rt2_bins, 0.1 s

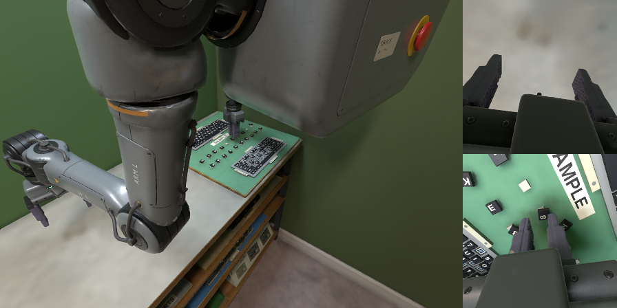R 514 -270 54, 0 0 -100, 99 -14 0, 22. L 434 409 104, 0 0 -100, 0 -100 0, 94. Base. Camera -187 342 606, 62 -53 -58, -65 -76 0

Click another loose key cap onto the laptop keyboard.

0 129 128 128 128 127 126 196 128 128 128 128 128 128 0 128 128 128
